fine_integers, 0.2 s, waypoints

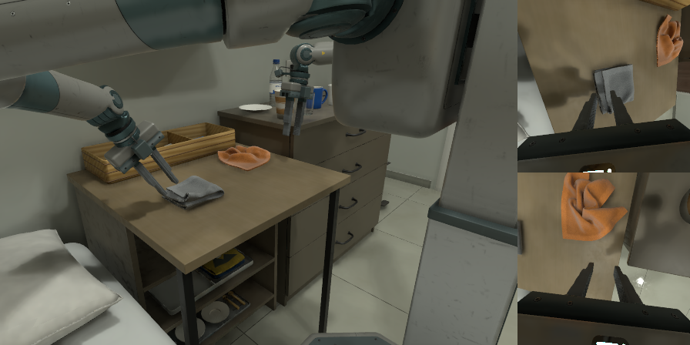R 521 -284 873, 0 17 -98, 0 -98 -17, 49. L 541 206 819, 0 -51 -86, -1 -86 51, 32. Base. Camera -176 597 1160, 65 -67 -37, -72 -70 -1
52092,-28357,87307,-29670,-32,-27,4882,54137,20631,81936,26109,-77,51,3214,0,0,0

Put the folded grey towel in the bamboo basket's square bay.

52084,-28371,87310,-29659,-32,-30,4882,54116,22266,84587,26831,-866,188,3214,5,14,0
